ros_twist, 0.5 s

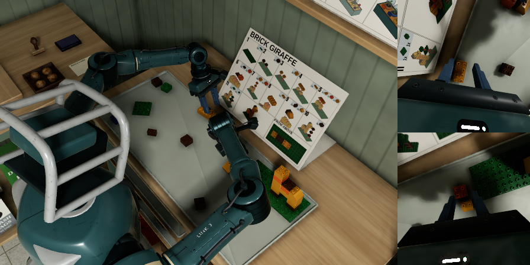R 544 79 58, 33 0 -94, -1 -100 0, 40. L 595 296 71, 8 -33 -94, -97 -25 0, 43. Base. Camera -1 -532 1140, 35 54 -77, 83 -55 -1

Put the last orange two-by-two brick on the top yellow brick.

right_twist: {linear: {x: 0.020, y: 0.018, z: -0.003}, angular: {x: 0.00, y: 0.00, z: 0.00}}
right_gripper: {position: 0.040}
left_twist: {linear: {x: 0.001, y: 0.017, z: -0.023}, angular: {x: 0.00, y: 0.00, z: 0.01}}
left_gripper: {position: 0.043}
cmd_vel: {linear: {x: 0.000, y: 0.000}, angular: {z: 0.000}}
